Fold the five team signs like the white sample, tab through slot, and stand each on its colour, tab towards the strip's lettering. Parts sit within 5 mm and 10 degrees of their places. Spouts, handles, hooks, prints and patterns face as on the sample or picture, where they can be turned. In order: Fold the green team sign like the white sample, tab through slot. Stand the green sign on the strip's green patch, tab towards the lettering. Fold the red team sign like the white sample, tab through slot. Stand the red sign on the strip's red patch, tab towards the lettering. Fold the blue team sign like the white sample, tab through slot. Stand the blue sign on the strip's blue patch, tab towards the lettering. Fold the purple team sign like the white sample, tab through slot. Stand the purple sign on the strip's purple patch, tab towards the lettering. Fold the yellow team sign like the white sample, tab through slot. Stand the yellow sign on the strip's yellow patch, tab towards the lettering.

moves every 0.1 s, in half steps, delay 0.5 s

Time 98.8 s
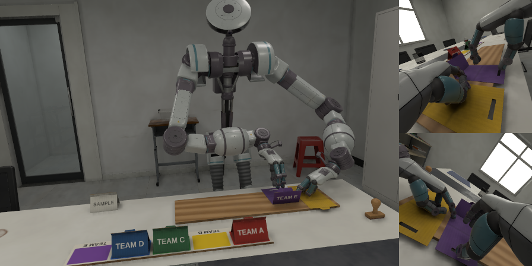C512 R585630538503596471506470405058t521519654i529597654m506597655e468579561 L616645529456590506566527570000t544404617i540364650m507450580e691563640

hold
Li496509502
hold
hold
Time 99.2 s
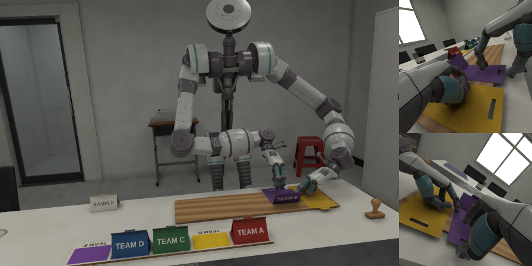C512 R588634543500597475496475403057t521519654i529597654m506597655e475584566 L616645529456590506566527570000t544404617i540364650m507450580e691563640

Li495510503
R501502498 Li495509504
R501502496
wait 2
Li496510503
hold
R499504496502502501500 L501516504
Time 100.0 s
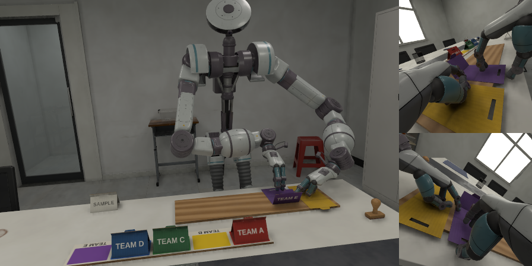C512 R588634543499597477495477403057t521519654i529597654m506597655e476585566 L615645529456590506566527570000t544404617i540364649m507450580e691563640

R498510493504502499500 L500516506
R499512491504502499500 L501516509
R499510489 Li496510504
R501504492494500500500e504496493 L501514504504500493500
R501502496478500501500t501501500e508498494 Li497511504
R502498501468500502500
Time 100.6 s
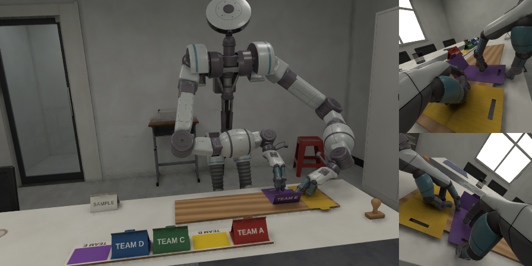C512 R588635542499597477495477403057t521519654i529597654m506597655e476585566 L615645529456590506566527570000t544404617i540364649m507450580e691563640

R501498504461500502500 Li497512504
R500496506461500502500t502504499
R500492506463500502500e513520525 Li498512504
R501484503472500501500t502505500e505524535 Li498513504
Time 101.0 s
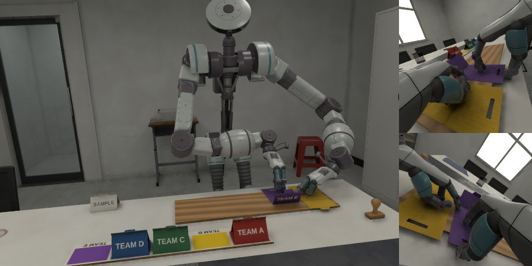C512 R588636541499598478494478403059t520517654i529597654m506597655e476585566 L616645530457590506566527570000t544404617i539362649m507450580e691563641

R503474499e496524537 L499514504
R502466488t503507500e492518531
R503464480504500501500e490516530
R503460472509502499500t503508500e492508516
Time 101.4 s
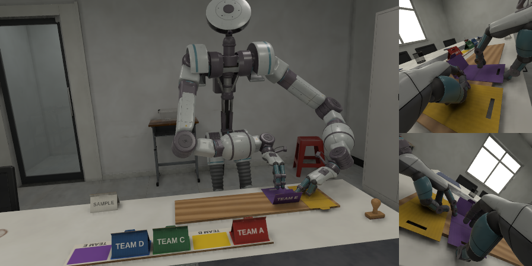C512 R588633542498590456495456410060t520516653i529597654m506597655e478586567 L616645530457590506566527570000t544404617i539363649m507450580e691563641

R503464465513500498500
R503468461517500499500
R502474456522500499500t500501500
R498482455526500498500 Li498513504
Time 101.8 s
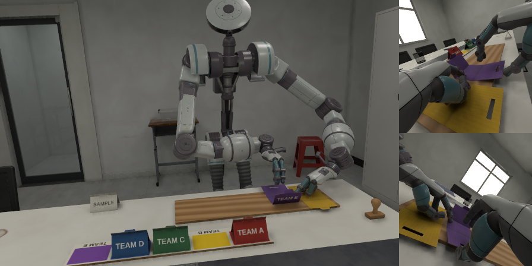C512 R588628542498584446495446416061t521516653i529597654m506597655e478590574 L616645530457590506566527570000t544404617i540363649m507450580e691563640

R490488454528496499500t499499500
R480490451523492499500e469476473 L499516502
R470488444519490500500t498498500e456470468 Li497513504
R464490437515490499500e449468470
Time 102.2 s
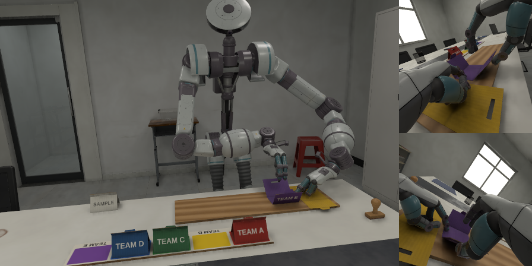C512 R588621535498589455495455411054t523522653i529597654m506597655e477590574 L616645530457590506566527570000t544404617i540364649m507450580e691562641

R463496435511488499500t498498500e448468474
R467502436509488499500e453470478 Li496512504
R473508442511490499500e461472483
R482514447515494501500e479476482
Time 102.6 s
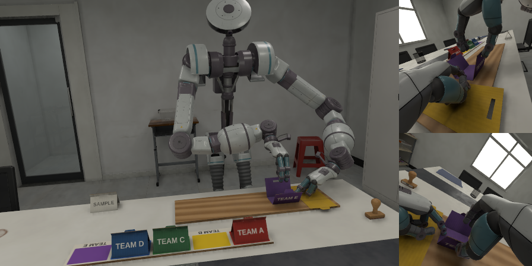C512 R586618526499596472497472404055t523521653i529597654m506597655e473587570 L616645529457590506566527571000t544404617i541364649m507450580e691563640

R490520454523496501500 Li496512504
R496524463531498502500 L501516504
R501520471537500504500
R502516482537500504500
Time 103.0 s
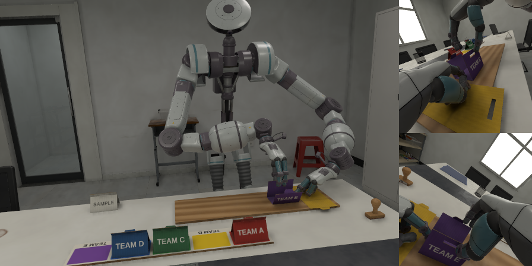C512 R579617514501598481505481402058t521519653i529597654m506597655e463580564 L616645529456590506566527570000t544404617i541364650m507450580e691563640

R501514490537500504500
R503508499528492503500t501501500
R509502511518476502500e503484480 Li496512504
R512498521508464501500e489482484
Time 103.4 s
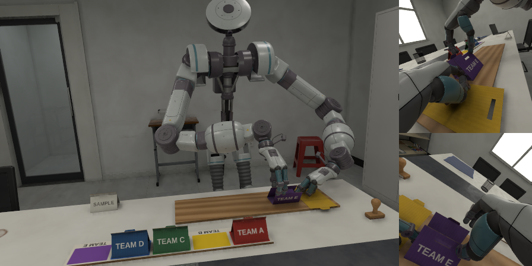C512 R576621505501600497508497400058t521519653i529597654m506597655e461576560 L616645529456590506566527570000t544404617i541364650m507450580e691563640

R513496525500460500500e482486490
R511494529494460498500e480488496 Li495512504
R511498531493462496500e475490500
R509498528493462496500
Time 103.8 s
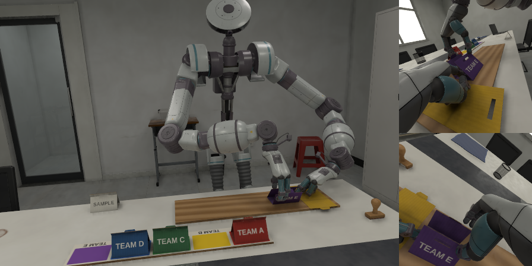C512 R577623504498598522510522403058t521518653i529597654m506597655e466574557 L616645529456590506566527570000t544404617i541364650m507450580e691563640

R511500525492462493500i501500500
R510502520492460493500
R509502518494460492500
R509500516494462492500
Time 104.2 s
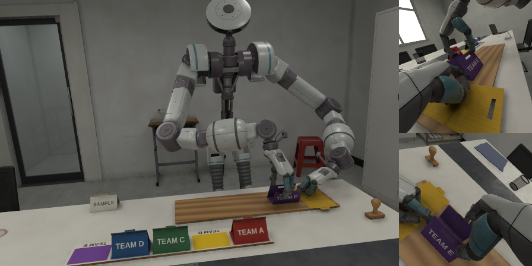C512 R579622510491597522536524410058t521519653i529597654m506597655e464571554 L616645529456590506566527570000t544404617i540364650m507450580e691563640

R508504513494462492500
R508504509496470494500
R504502501499486496500
Li496511503
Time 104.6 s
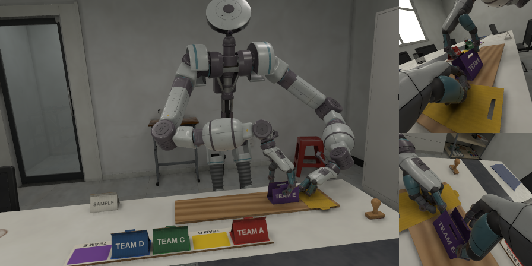C512 R581622515490599513561516423058t521519653i530597655m506597655e458569554 L616645529456590506566527570000t544404617i540364650m507450580e691563640

hold
hold
R501508498500498500500
R503516499i499500500 Li496511504
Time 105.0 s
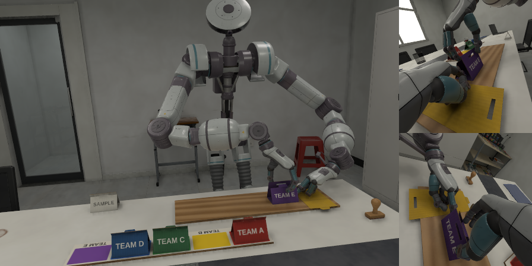C512 R583622517492600505580510441058t521519653i530597655m506597655e454567554 L616645529456590506566527570000t544404617i540364650m507450580e691563640

R503518497
R502514494
R501512492 L499514502
R502512494 L497512501
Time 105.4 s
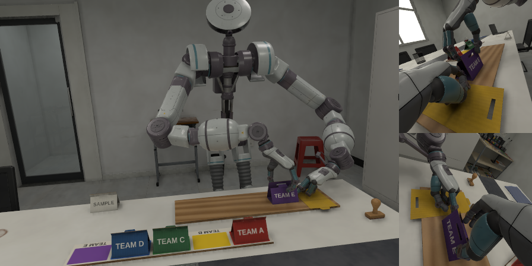C512 R583622517493600506581509442058t521519653i530597655m506597655e454566554 L616645529456590506566527570000t544404617i540364649m507450580e691563640

R502512494i501500500e502496494 L497510503
R500512494e502496494 L499510504
R500512494 L499510504i497510503
R499512496 L499508502
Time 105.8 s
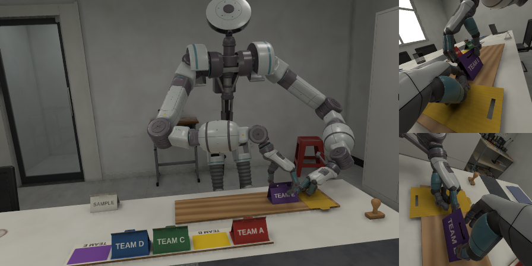C512 R583625517493600506581509443058t521519653i529597654m506597655e454567554 L616645529456590506566527570000t544404617i540364649m507450580e691563640

R501510496 L499506502i498509503
R501510498
R501508498 L501508503
Li499507502
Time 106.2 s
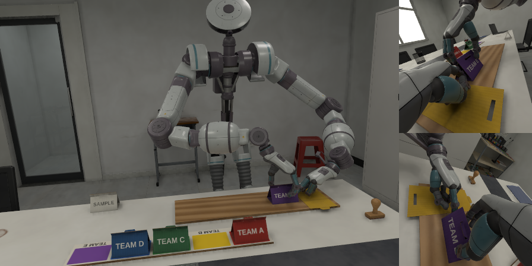C512 R583627516493600506581509443058t521519653i530597655m506597655e455567553 L615645529457590506566527570000t544404617i539365650m507450580e691562640

Rt498502500
R501506498500498500500 Li499506502
Ri500499501
hold
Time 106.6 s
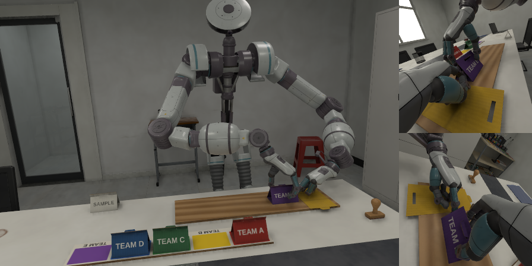C512 R583628515493600506581509442059t522518653i530597654m506597655e455567554 L615644529458590507566526570000t544404617i539366651m507450580e691562640

R498504499500502500500t497503500 Li499506502
R496498501500516500500t497504499 L499506504
R493492502502530501500 L499504504i499506502
R491486503502538501500i500499499 L501502504i499505502
R489484501499538502500t500499500i500500499 L501502503
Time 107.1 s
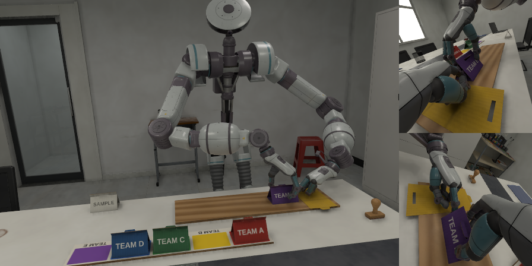C512 R584629515493600506581509443060t523517653i530597655m506597655e455567554 L615644529458590507566526571000t544404617i539365650m507450580e691562640

R489486501499540502500t501498501 L501500503
R490488499499540502500t501501501i500498500m499498500 L501498503i500504501
R489490501499540502500t501505500i500494500m499495500 L501496503i500503501
R489492501501540503500t501509500i500490500m500492500e517516512 L502496501i500501500
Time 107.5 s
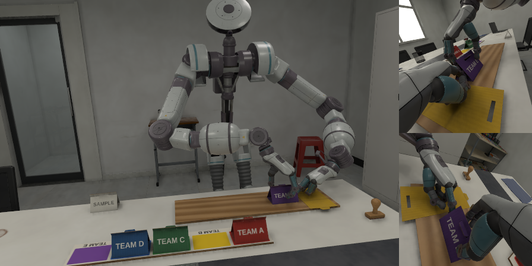C512 R582627515493599508572510431056t520521653i530597655m506597655e455569556 L615644529458590507566525571000t544404617i539365650m507450580e692561640

R492494499502538501500t501511500i500489500m500490500 L508494501
R494494498499536502500t500511500i500489500m500489500 L518492502i501496499
R494498500499532502500t500510500i500495500m500489500 L538490506i501495498e516480508
R497498501501528503500t500503500i500495500m500495500 L554490508
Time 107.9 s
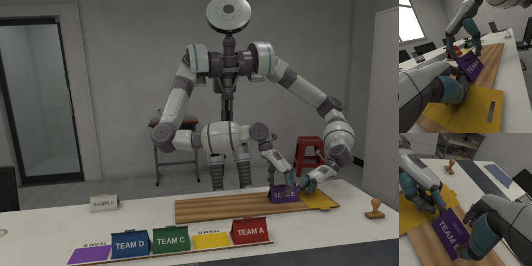C512 R580624515496599510549511414055t521520653i530595655m506596655e457574560 L616643530459591508566524571000t544404617i539368651m507450580e692561640

R497500501501520503500t500503500i500496500m500496500 L571492509
R500500500499514502500t500501499i500498499 L578498511
Rt501512497i500492498m500495498 L586502514
R500502500500502500500t500502500i500499500m500499500 L589500513502498501500
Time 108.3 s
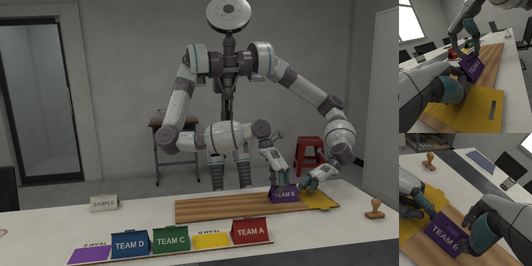C512 R578623515498599511524511404030t521533653i530582655m506584655e461578563 L618642530459591508567524571000t544404617i540367651m507450580e693559640

Rt500505499i500497499m500498499 L578500511e513480511
Rt501512497i500492498m500496499 L558502509
Rt500499500i500501500m500501500 L532502504501500498500
Rt499494502i500504502 L512502502
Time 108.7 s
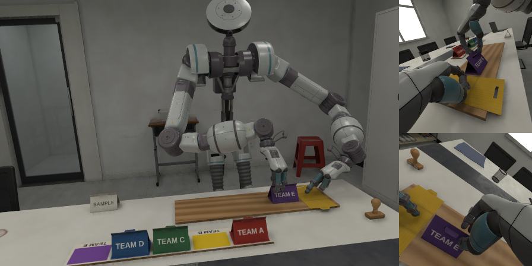C512 R578622515499599512510512401021t522537653i530578654m506578655e464581564 L633640532459591508567524571000t544404617i540364649m507450580e697555644

Ri500507502
hold
hold
hold
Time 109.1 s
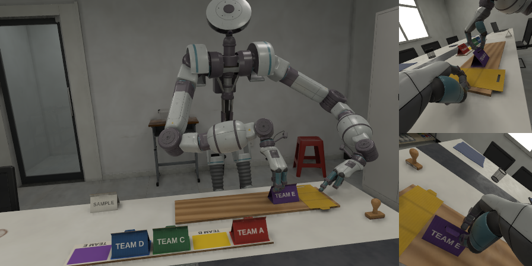C512 R578622515499599512510512401005t522548651i530571652m506574653e465581564 L648640534458591508566524571000t544404617i540364649m507450580e699552646

R499500502
hold
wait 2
Rt500505500i500497500m500498501
Rt500506500i500496500m500496501
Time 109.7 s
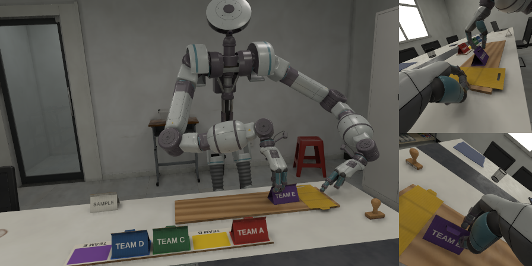C512 R578622515499599512510512401019t521539653i530578654m506577654e465581564 L649640534459591508566523571000t544404617i540364649m507450580e699551647

Rt500506500i500495500m500495500
Rt500505500i500495500m500494500
Rt500505500i500495500m500494500
Rt500505500i500495500m500495500
Rt500505500i500495500m500494500
Rt500500499i500495500m500499500
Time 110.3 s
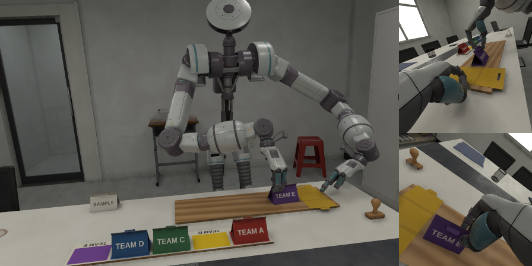C512 R578622515499599512510512401011t521543653i530575655m506575655e464581565 L649640534459591508566523571000t544404617i540364649m507450580e699551647

Rt500504499i500498499m500498499
Rt500504498
R500498500i500500499
R500494500m500499499
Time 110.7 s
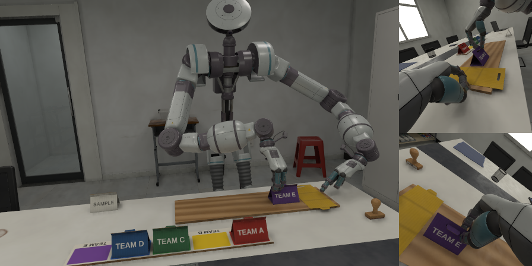C512 R578622515499599512510512401001t521548654i530569655m506569655e464581565 L649640534459591508566523571000t544404617i540364649m507450580e699551647

R500486500
R502476501
R502476501
R500488500
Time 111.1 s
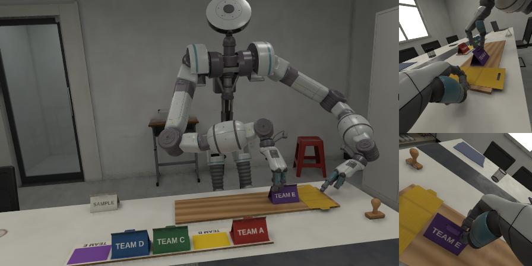C512 R578622515499599512510512401000t521548653i530569655m505568655e464581565 L649640534459591508566523571000t544404617i540364649m507450580e699551647

hold
hold
hold
R480494497e480490496
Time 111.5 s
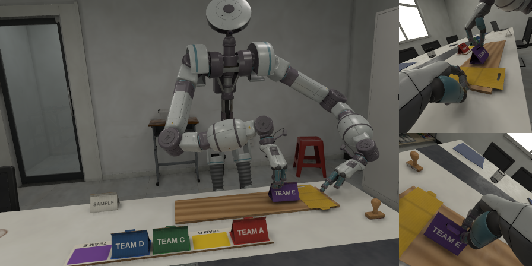C512 R578619515500599512510512401000t521548653i530569655m505568655e465580564 L649640534459591508566523571000t544404617i540364649m507450580e699551647

R460486495e461484497
R435478491e438480502
R417476491e423476510
R403474489e409470514
R395470486
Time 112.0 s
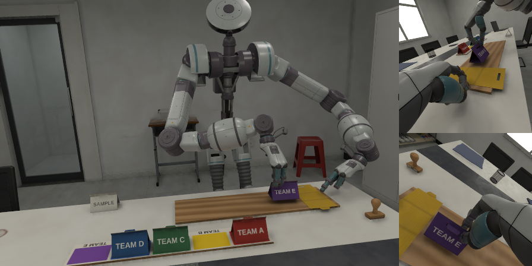C512 R578618515499599512510512401000t521548653i530569655m505568655e465580564 L649640534459591508566523571000t544404617i540364649m507450580e699551647

R394474483502498501500 L500500500
R392478481
R393482479e405448525
R391484478e406444528
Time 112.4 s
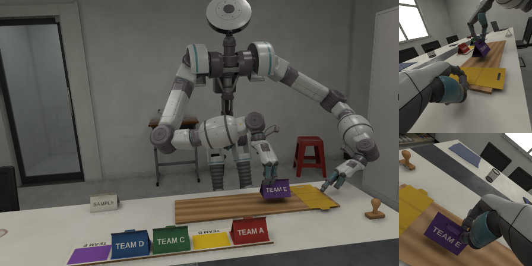C512 R565614514499599511510511401000t521548653i530569655m505568655e453576564 L649640534459591508566523571000t544404617i540364649m507450580e699551647

R393488475e411442533
R393494475e416442537
R392498470e420440537
R393504468
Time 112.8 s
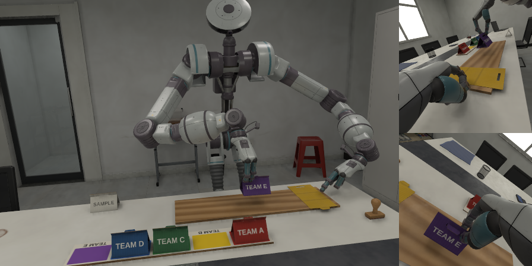C512 R543608511499599512511512401000t521548653i530569655m505568655e433568569 L649640534459591508566523571000t544404617i540364649m507450580e699551647

R393504468
R393504466
R393506468500498500500
R393506468
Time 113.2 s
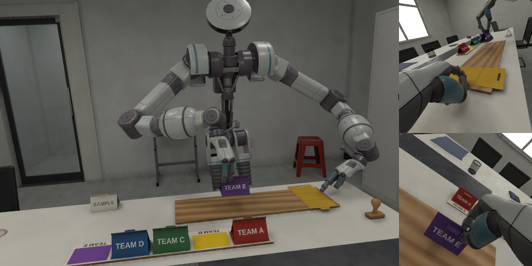C512 R521606506499599512511512401000t521548653i530569655m505568655e414556576 L649640534459591508566524571000t544404617i540364649m507450580e699551647

R393504468e454436531
R393504466e460438527
R393504466
R393506468
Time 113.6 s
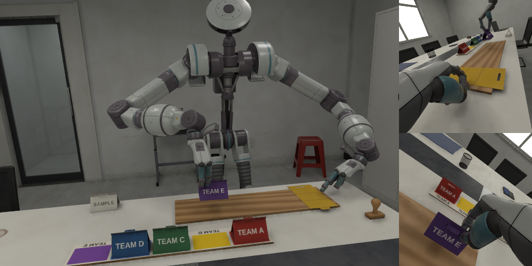C512 R498606500499599512511512401000t521548653i530569655m505568655e400544584 L649640534459591508566523571000t544404617i540364649m507450580e699551647

R393504468
R393506468
R393504466
R395504467500498500500
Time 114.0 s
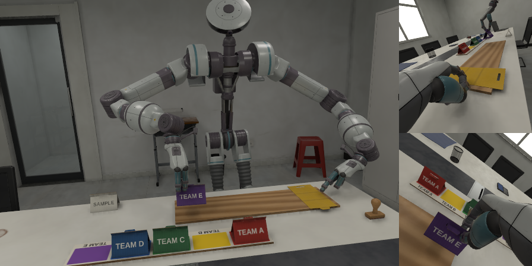C512 R475607493499599512513512402000t521548653i530569655m505568655e390531591 L649640534459591508566523571000t544404617i540364649m507450580e699551647

R393504468
R394506469
R393506468
R394506464497500501500
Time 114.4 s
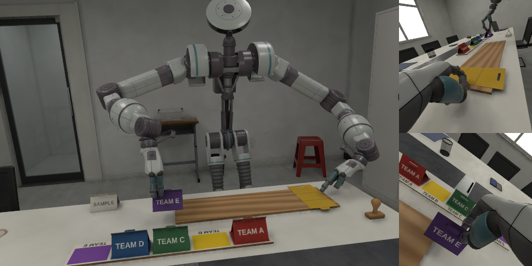C512 R453608487499599512513512402000t521548653i530569655m505568655e385522596 L649640534459591508566523571000t544404617i540364649m507450580e699551647

R398506459
R405508451
R414510435e525534462
R425514422499498502500e537548445
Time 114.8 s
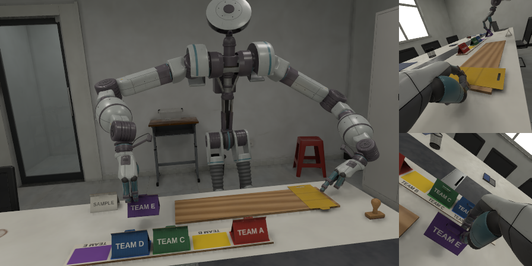C512 R430609480499599513514513402000t521548653i530569655m505568655e382517598 L649640534459591508566523571000t544404617i540364649m507450580e699551647

R445516406e554558425
R465524402
R486516403
R499516415
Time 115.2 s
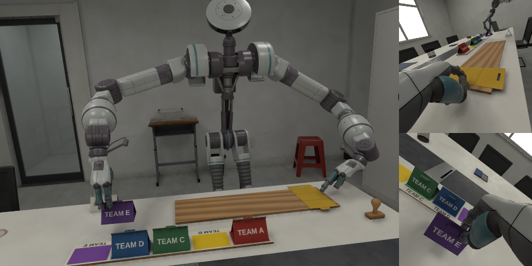C512 R409610472499599512514512402000t521548653i530569655m505568655e383518596 L649640534459591508566523571000t544404617i540364649m507450580e699551647

R506512437
R506506458499498504500
R503502478
hold
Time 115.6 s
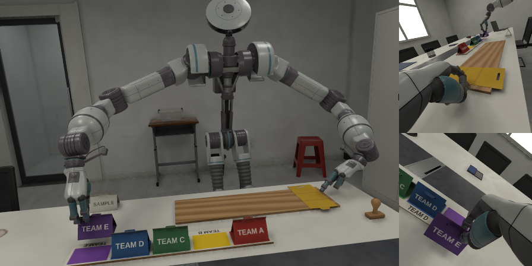C512 R396614454499599512515512402000t521548653i530569655m505568655e394530581 L649640534459591508566523571000t544404617i540364649m507450580e699551647

hold
hold
R502512501499502502500
R502524501
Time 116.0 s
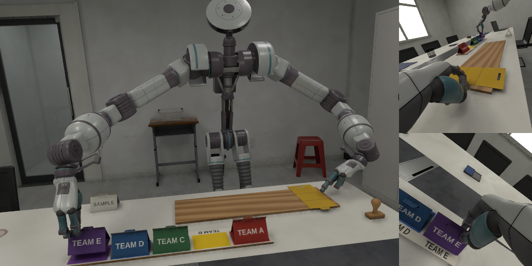C512 R395617440499599512515512402000t521548653i530569655m505568655e407535567 L649640534459591508566523571000t544404617i540364649m507450580e699551647

R501528503
R499522502
R500514500
R500510500t500502499
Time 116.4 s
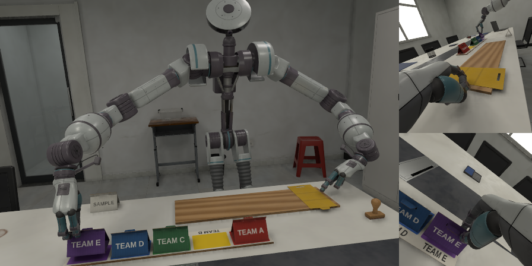C512 R396617439498599512516512402000t521548653i530569655m505568655e408535566 L649640534459591508566523571000t544404617i540364649m507450580e699551647

Rt500501500i500499500m500499500
Rt500499500i500501500m500501500
hold
Rt500499500i500502500m500502500
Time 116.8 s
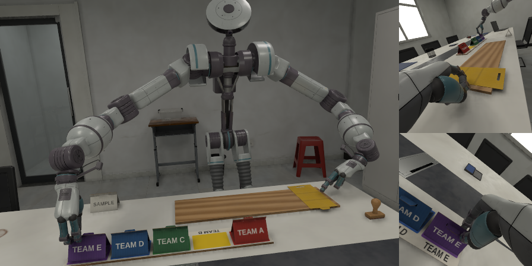C512 R396622439497599512515512402000t521548653i530569655m505568655e409537566 L649640534459591508566523571000t544404617i540364649m507450580e699551647

R500502500t500499500i500502500
Rt500497500i500504500m500503500
Rt500493500i500506500m500506500
Rt500494500i500504500
hold
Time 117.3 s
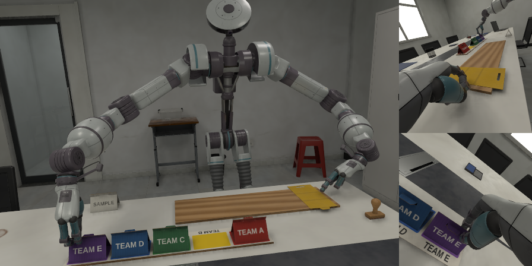C512 R396623439497599512515512402002t521547653i530570655m505569655e410538565 L649640534459591508566523571000t544404617i540364649m507450580e699551647

Rt500499500
hold
hold
hold
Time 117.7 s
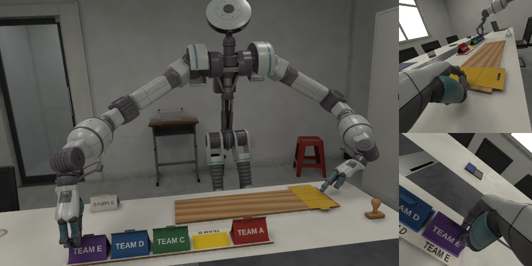C512 R396623439497599512515512402012t521542653i530575655m505574655e410538565 L649640534459591508566523571000t544404617i540364649m507450580e699551647

R501494496t500497500i500503500m500503500
R500486494t500494500i500507500m500507500
R501474490t500490500i500510500m500510500
R501468492t500489500i500511500m500511500
R499460502t500488500i500511500m500511500
R496458520t500489500i500511500m500511500
R493464552t500491500i500508500e438470559
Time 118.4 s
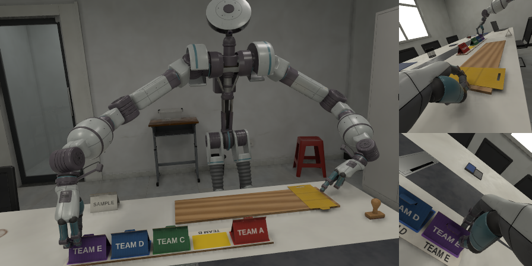C512 R396623439497599512515512402016t521540653i530576655m505576655e410538565 L649640534459591508566523571000t544404617i540364649m507450580e699551647

R491474583501500498500e421462585
R497486609
R513496618
R552502602503498499500
